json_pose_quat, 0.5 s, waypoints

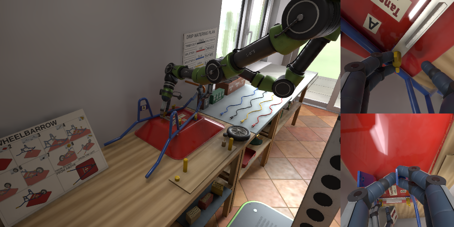R 606 -88 174, 0 38 -93, -100 0 0, 0, tips 0 -7 144, 12 7 145, -12 6 145. L 699 161 136, 15 8 -99, -47 88 0, 42, tips 0 48 145, 12 -13 147, -12 -9 147. Base. Camera -59 967 730, 58 -66 -48, -75 -66 1
{"right": {"position": [0.606, -0.088, 0.174], "rotation": [0.135, -0.696, 0.693, 0.135], "gripper": 0.000, "thumb": [0.000, -0.007, 0.144], "index": [0.012, 0.007, 0.145], "middle": [-0.012, 0.006, 0.145]}, "left": {"position": [0.699, 0.161, 0.136], "rotation": [0.083, -0.243, 0.966, 0.019], "gripper": 0.042, "thumb": [0.000, 0.048, 0.145], "index": [0.012, -0.013, 0.147], "middle": [-0.012, -0.009, 0.147]}, "base": [0.000, 0.000, 0.000]}

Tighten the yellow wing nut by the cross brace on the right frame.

{"right": {"position": [0.607, -0.088, 0.173], "rotation": [0.135, -0.695, 0.693, 0.135], "thumb": [0.000, 0.018, 0.130], "index": [0.012, -0.018, 0.131], "middle": [-0.012, -0.020, 0.129]}, "left": {"position": [0.699, 0.162, 0.135], "gripper": 0.000, "thumb": [0.000, 0.009, 0.136], "index": [0.012, 0.013, 0.133], "middle": [-0.012, 0.016, 0.132]}}
